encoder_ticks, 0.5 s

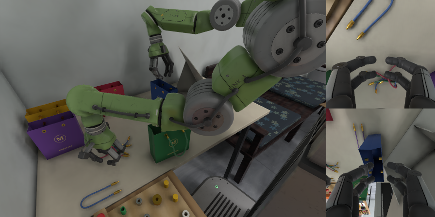R joints -20 23 49 20 135 139 -116, 516 -3 187, -31 3 -95, -11 -99 1, 30, tips 19 -23 147, 18 23 147, -18 23 147, -18 -23 147. L joints 35 -15 34 73 143 113 -38, 374 397 36, 0 -1 -100, 83 56 -1, 17, tips 18 17 130, 18 -17 131, -18 -16 131, -18 16 131. Torso joints 816. Base. Camera -17 477 509, 60 -54 -59, -67 -74 -2
1820,2312,2607,2278,3580,3634,733,30,19,-23,147,18,23,147,-18,23,147,-18,-23,147,2442,1880,2440,2875,3677,3336,1615,17,18,17,130,18,-17,131,-18,-16,131,-18,16,131,816,0,0,2048

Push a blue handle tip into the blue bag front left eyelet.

1824,2348,2565,2264,3587,3604,702,30,19,-23,147,18,23,147,-18,23,147,-18,-23,147,2442,1881,2441,2873,3676,3338,1613,17,18,17,130,18,-17,131,-18,-16,131,-18,16,131,815,0,0,2048
